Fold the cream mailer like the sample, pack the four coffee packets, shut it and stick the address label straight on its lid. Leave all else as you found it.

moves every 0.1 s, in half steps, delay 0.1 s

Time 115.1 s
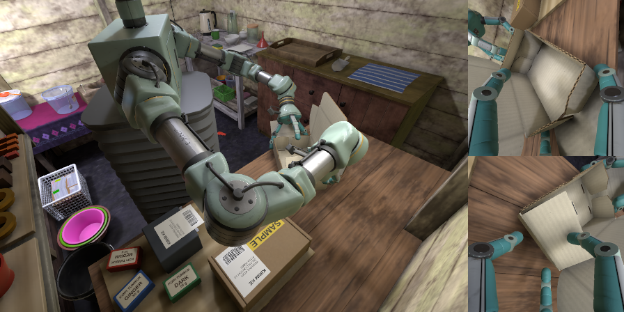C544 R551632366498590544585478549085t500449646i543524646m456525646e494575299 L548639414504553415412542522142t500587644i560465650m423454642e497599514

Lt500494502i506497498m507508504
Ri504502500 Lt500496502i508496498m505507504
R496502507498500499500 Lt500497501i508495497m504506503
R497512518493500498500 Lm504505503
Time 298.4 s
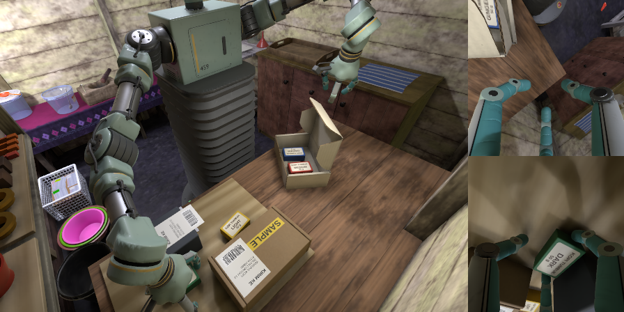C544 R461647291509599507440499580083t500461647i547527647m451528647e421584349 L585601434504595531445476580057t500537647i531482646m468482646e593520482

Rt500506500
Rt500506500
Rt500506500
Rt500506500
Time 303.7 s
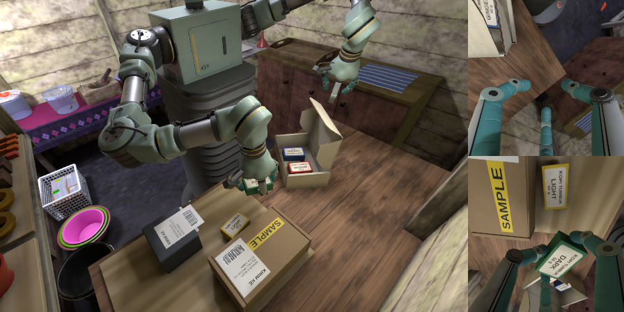C544 R513622350511599502479500598056t500495645i544525646m454525646e439576347 L585601434504595531445476580057t500537647i531482646m468482646e593520482

R564500638499516498500t500505497i488492498
R560500641499516498500e590500523
R559502641500516500500e596498528
R560502639502516499500e603502536
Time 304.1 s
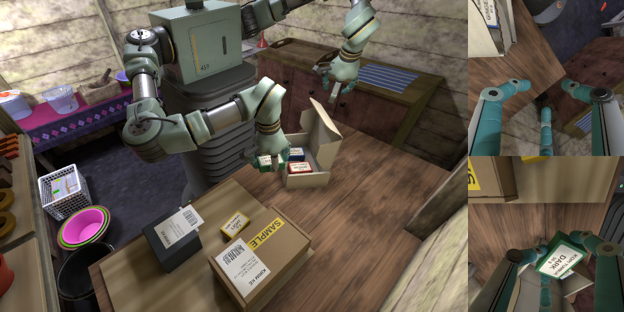C544 R524623372512599501488500599056t500494645i545524646m454525646e452575350 L585601435504595531445476580057t500537647i531482646m468482646e593520482

R569504628502514499500
R579506618502510499500
R594510599500506500500
R602516583
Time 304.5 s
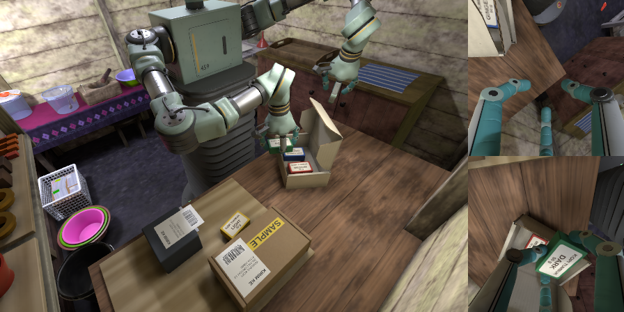C544 R535624391512599501495500600056t500494645i545523646m454525646e470574358 L585601435504595531445476580057t500537647i531482646m468482646e593520482

R590536559
R567556536e557554558
R539570518
R519574507
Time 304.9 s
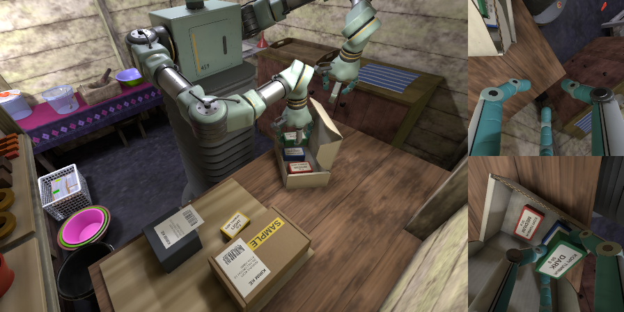C544 R549630401511599501495500600056t500494645i545523646m454525646e481580368 L585601435503595531445476580057t500537647i531482646m468482646e593520482

R507560502
R501546502t500504498i491496499m509495499
R499526502t500501499i497499500m503498500
Rt500499500i501500500m499500500
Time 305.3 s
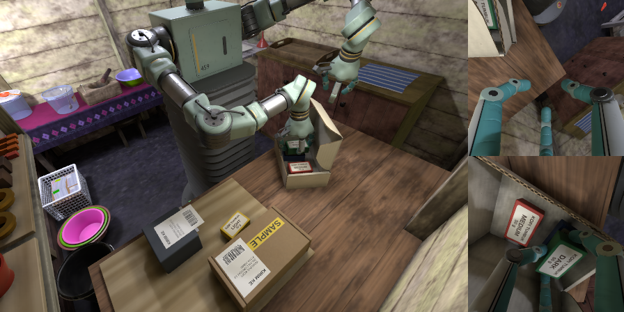C544 R551640401512599501495500600057t500494646i545524646m454525646e481586370 L585601435504595531445476580057t500537647i531482646m468482646e592520482

R498502501t500498500i502501500m498501500
Rt500497500i502501500m497502500
Rt500496500i503502500m497502500
Rt500480501i509506500m491506500
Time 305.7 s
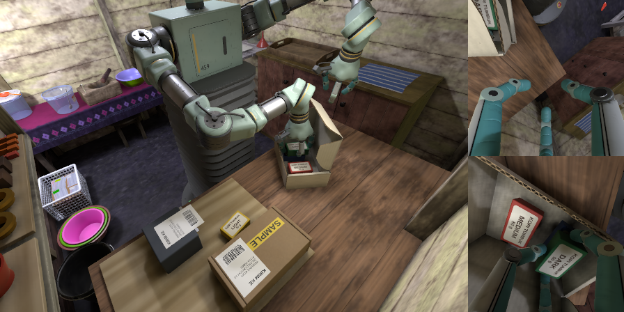C544 R551641402512599501495500600062t500491646i547525646m451526647e481587371 L585601435504595531445476580057t500537647i531482646m468482646e593520482

Rt500463501i515511500m485510500
Rt500458501i519513500m483511500
Rt500470499i518512498
Rt500485499i517509497m487506498
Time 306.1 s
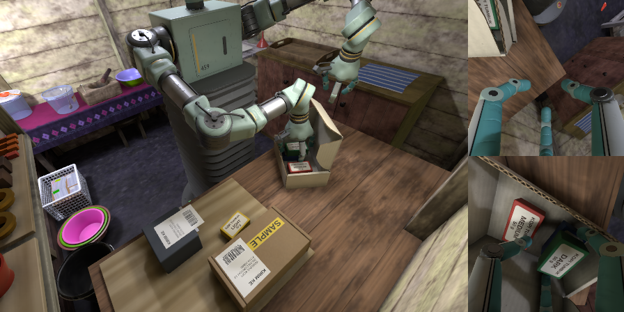C544 R551641401512599501496500600106t500452648i558535648m442535648e481587370 L585601435504595531445476580057t500537647i531482646m468482646e592520482

Ri516507495m486506496
Rt500498500i515505495m484506495
Ri514503495m483505495
Ri514502495m481505494
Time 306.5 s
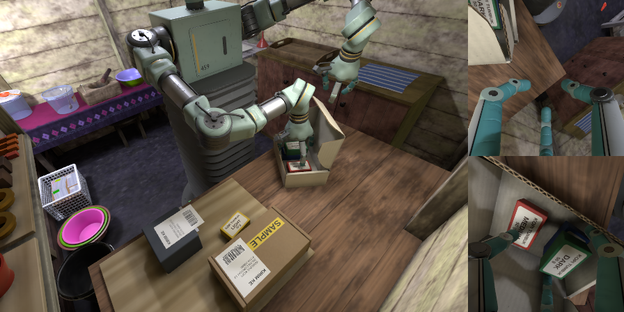C544 R551641401512599501496500600120t500443647i565541648m441538649e481587370 L585601435504595531445476580057t500537647i531482646m468482646e593520482

Ri513501494m480505493
Ri514501494m479505492
Ri515501493m478505491
Ri516501493m477505490
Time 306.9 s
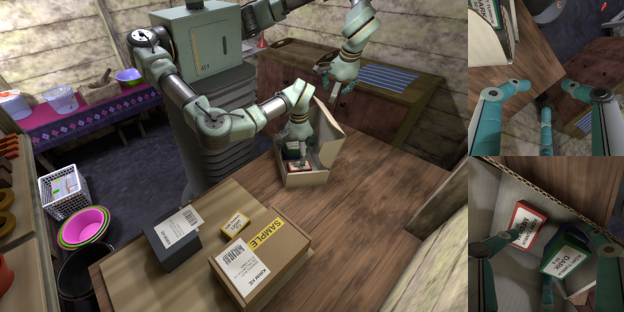C544 R551641401512599501496500600120t500443647i564540648m440539649e481587371 L585601435504595531445476580057t500537647i531482646m468482646e593520482

Ri516500493m477504490
Ri517500493m476504490
Rm475504490
Ri518501493m474504489
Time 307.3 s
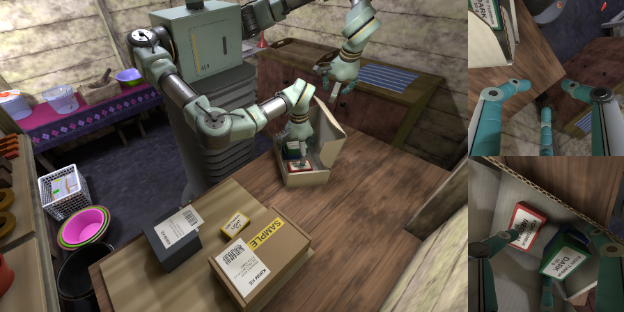C544 R551641402512599500496500600121t500443647i563539648m438539648e481587371 L585601435504595531445476580057t500537647i531482646m468482646e593520482

Ri519501492m473504489
Rm473504488
Ri520501492m472504488
Ri522502491m471505487
Rm471505487
Ri523502490m470505486
Ri524502490m469505485
Rm468505485
Ri525503489m467505484
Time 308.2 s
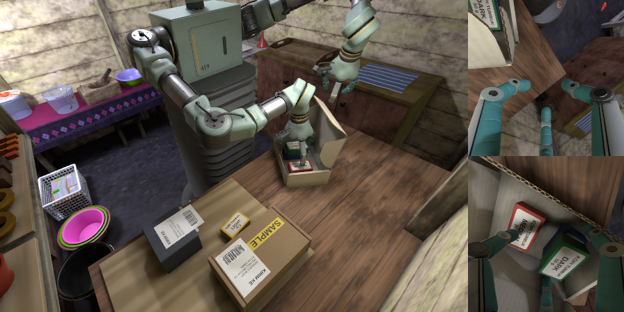C544 R551641401512599500496500600120t500443647i563538648m437538648e481587371 L585601435504595531445476580057t500537647i531482646m468482646e592520482

Ri526503489m467506484
Ri527503488m466506483
Ri527504488m465506483
Ri528504487m464506482
Rm464507482
Ri529504487m463507481
Ri530504486
Rm462507480
Ri531504485m461507479
Ri532505485
Ri532505484m460508478
Ri533505484m459508477
Ri534505483
Rm459508476
Ri535505482m458508476
Ri536506481m458508475
Rm457508475
Ri537506480
Rm457508474
Ri538506479m456508473
Ri539507479m456509473
Ri539507478
Ri540507478m455509473
Ri540507477m455509472
Ri541508476
Ri542508476
Ri542508475
Ri543508474
hold
Rm454509472
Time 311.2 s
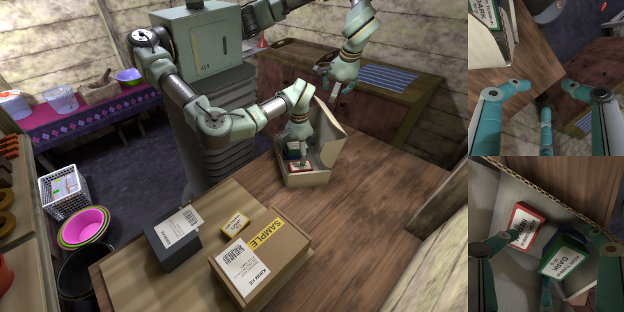C544 R551641401512599501495500600120t500443647i563537648m437537648e481587371 L585601435504595531445476580057t500537647i531482646m468482646e592520482

Ri543509474
Rm454509472
Ri544509473
hold
Rm454508472
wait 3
Ri545509472
hold
Rm453508472
hold
Ri545509472
Rm453508471
hold
hold
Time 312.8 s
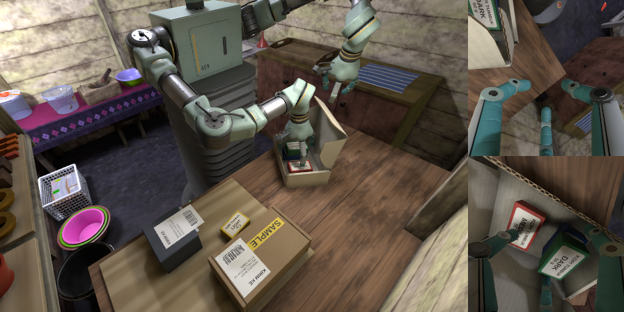C544 R551641401512599501495500600120t500443647i564537648m438537649e481587371 L585601435504595531445476580057t500537647i531482646m468482646e592520482

hold
hold
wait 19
Rm452508470
hold
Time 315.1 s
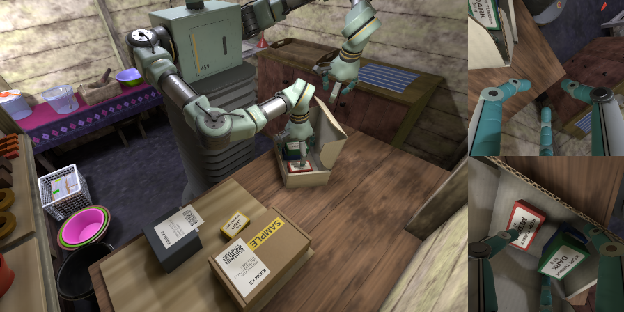C544 R551641401512599501495500600119t500443647i564537648m438536649e481587371 L585601435504595531445476580057t500537647i531482646m468482646e592520482

hold
Rm452510471
hold
hold
hold
Rm453511471
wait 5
Rm453511471
hold
hold
Rm453512471
Rt500497500i516501492m482503492
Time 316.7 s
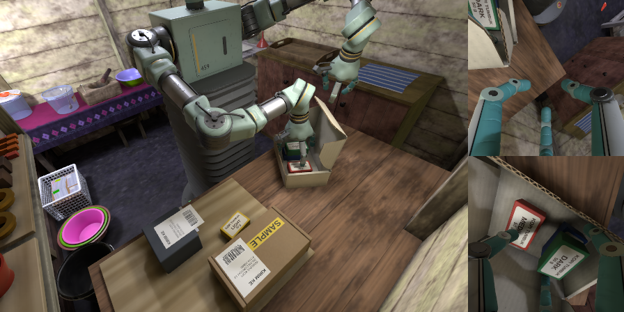C544 R551641401512599501495500600119t500443647i564537648m438535649e481587371 L585601435504595531445476580057t500537647i531482646m468482646e592520482

Rt500504500i497496498m501498497
Rt500504500i493496499m505498498
Ri490496500m508496499
Ri488495500m511495500
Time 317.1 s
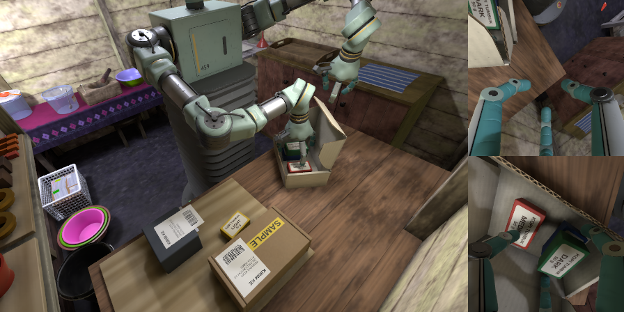C544 R551641402512599501495500600109t500446647i558533647m442532646e481587370 L585601435504595531445476580057t500537647i531482646m468482646e592520482

Rt500498500i489495500m511494500
Rt500493500i498499500m503499500
Rt500492500i499500500m501500500
Rt500499500i497498500m503499500
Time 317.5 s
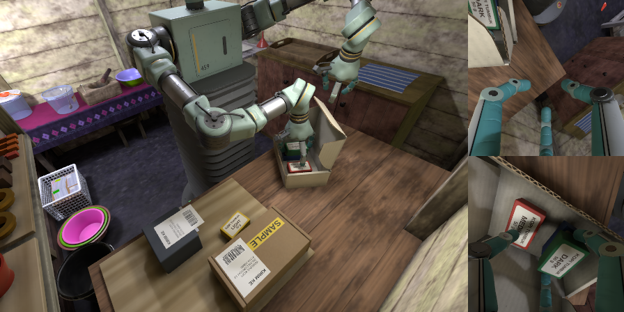C544 R551641401512599501495500600101t500440647i551529647m450529646e481587370 L585601435504595531445476580057t500537647i531482646m468482646e592520482

Rt500505500
Rt500504500i499500500m501500500
Rt500506500i495497500m506497500
Rt500508500i490494500m511494500
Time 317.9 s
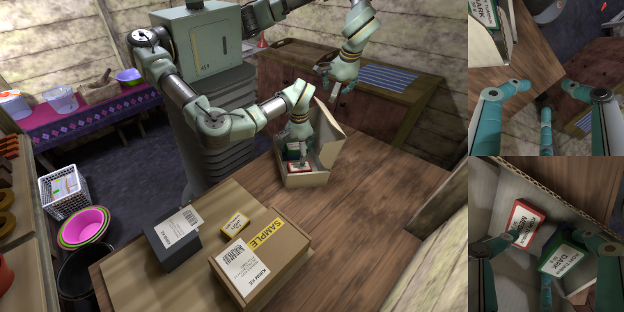C544 R551641401512599501495500600094t500444647i548528647m453527646e481587370 L585601435504595531445476580057t500537647i531482646m468482646e592520482

Rt500510499i486492499m514492499
Rt500504500i491496500m508496500
Rt500497500i497501500m502501500
Rt500497500i497502500m502503500
Ri496502500
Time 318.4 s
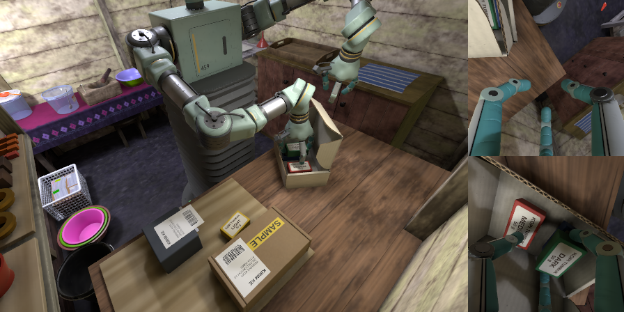C544 R551641401512599501495500600087t500449646i547524647m454524647e481587370 L585601435504595531445476580057t500537647i531482646m468482646e592520482

Ri495502500m504502500
hold
Ri494500500m505500500
Rm506500500
Ri493499500
Ri493499499m507499499
hold
R495496497i492499499m508499499
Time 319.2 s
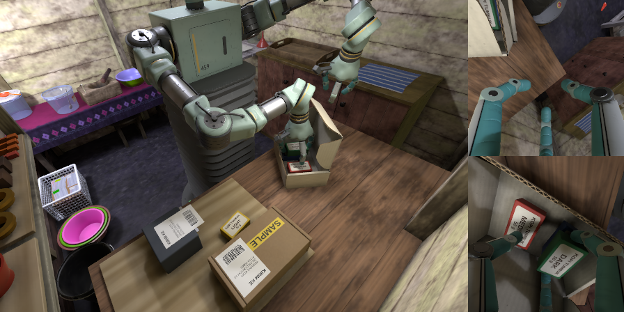C544 R551641401512599501495500600088t500450646i546526647m454526646e481587370 L585601435504595531445476580057t500537647i531482646m468482646e592520482

Rm508498500
Ri491498499
Rm509498500
Ri490498500
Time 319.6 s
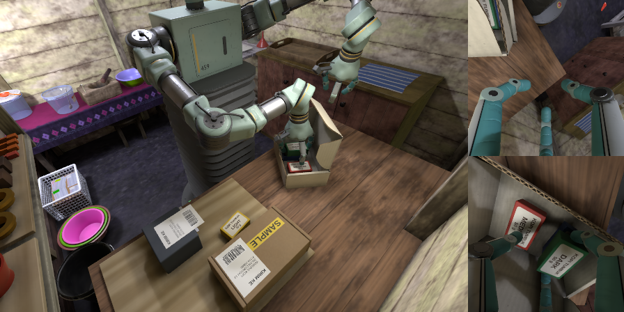C544 R551641401512599501495500600087t500450646i545526646m454526646e480587370 L585601435504595531445476580057t500537647i531482646m468482646e592520482

Rm510498500
Rt500498500i492499500m508499500
Rt500497500i493500500m507500500
hold
Ri494500500
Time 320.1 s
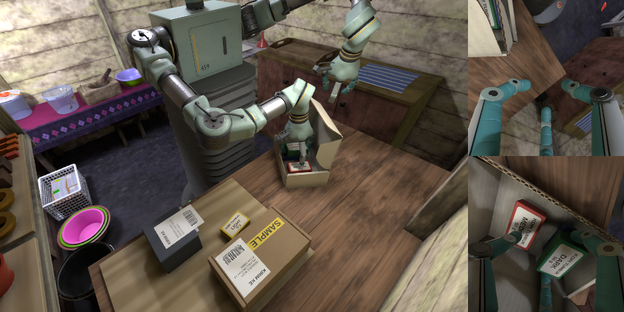C544 R551641401512599501495500600089t500447646i546526647m454526647e480587370 L585601435504595531445476580057t500537647i531482646m468482646e592520482

Rt500499500i494500500
Rt500496500i497502500m503502500
Ri498503500
Rm502502500
Ri499501500m501501500
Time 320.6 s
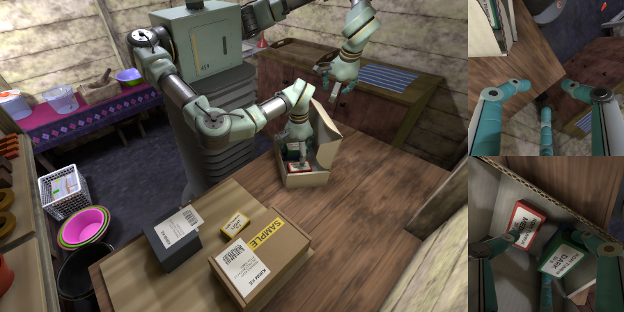C544 R551641401512599501495500600094t500444646i547529647m454528647e480587370 L585601435504595531445476580057t500537647i531482646m468482646e592520482

hold
Ri499500500m500501500
Ri499500500
Ri500500501m499500500
Ri501500500
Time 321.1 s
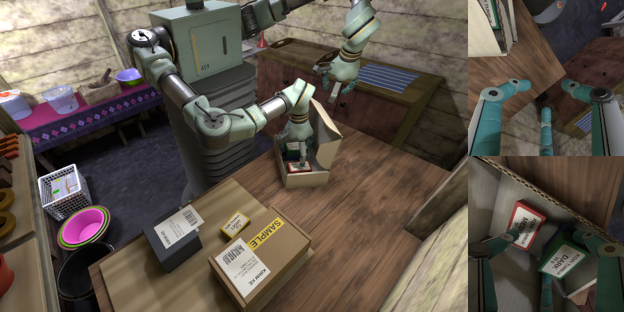C544 R551641401512599501495500600096t500443646i547530647m452529647e480587370 L585601435504595531445476580057t500537647i531482646m468482646e592520482

Ri501499500
Rm499500500
Ri501499500m498500500
R498490501i501500500
R496466501
